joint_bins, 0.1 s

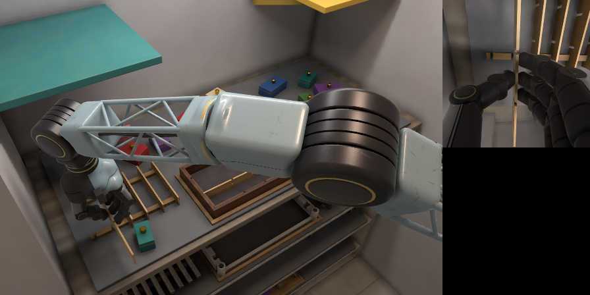R joints -39 55 -28 58 15 70 126, 857 356 111, 7 -13 -99, -31 -95 10, 0, tips 0 -12 176, 30 9 178, 0 10 178, -30 10 178. Torso joints 460. Camera 316 611 793, 46 -58 -67, -78 -63 0

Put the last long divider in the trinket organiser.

128 128 128 128 128 128 128 1 128 128 128 128 128 128 128 128 128 128 128 128 128
